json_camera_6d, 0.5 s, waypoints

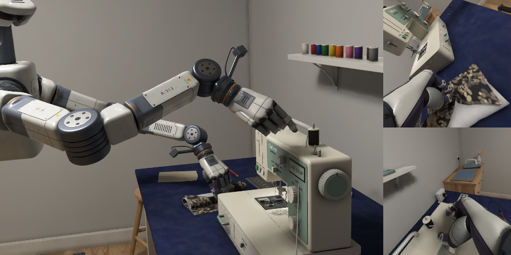R 221 -4 1158, 72 56 41, 38 17 -91, 29, tips 15 16 124, 15 77 125, 6 44 74, -10 40 66, -21 39 60. L 88 233 1671, 22 94 25, -43 -14 89, 0, tips 15 -40 125, 22 -53 126, 2 -49 124, -12 -47 121, -27 -49 109. Base. Camera 1342, -5 -98 -20
{"right": {"position": [0.221, -0.004, 1.158], "rotation": [0.576, -0.812, 0.096, 0.384, 0.165, -0.908], "gripper": 0.029, "thumb": [0.015, 0.016, 0.124], "index": [0.015, 0.077, 0.125], "middle": [0.006, 0.044, 0.074], "ring": [-0.010, 0.040, 0.066], "little": [-0.021, 0.039, 0.060]}, "left": {"position": [0.088, 0.233, 1.671], "rotation": [-0.878, 0.302, -0.371, -0.426, -0.142, 0.893], "gripper": 0.000, "thumb": [0.015, -0.040, 0.125], "index": [0.022, -0.053, 0.126], "middle": [0.002, -0.049, 0.124], "ring": [-0.012, -0.047, 0.121], "little": [-0.027, -0.049, 0.109]}, "base": [0.000, 0.000, 0.000]}

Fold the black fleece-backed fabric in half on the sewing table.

{"right": {"position": [0.221, -0.004, 1.158], "rotation": [0.576, -0.812, 0.096, 0.384, 0.165, -0.908], "gripper": 0.029, "thumb": [0.014, 0.017, 0.124], "index": [0.015, 0.077, 0.125], "middle": [0.006, 0.044, 0.074], "ring": [-0.010, 0.040, 0.065], "little": [-0.021, 0.039, 0.060]}, "left": {"position": [0.089, 0.232, 1.669], "rotation": [-0.878, 0.302, -0.371, -0.426, -0.142, 0.893], "gripper": 0.005, "thumb": [0.015, -0.034, 0.124], "index": [0.021, -0.061, 0.125], "middle": [0.003, -0.061, 0.125], "ring": [-0.013, -0.060, 0.122], "little": [-0.028, -0.062, 0.109]}, "base": [0.000, 0.000, 0.000]}
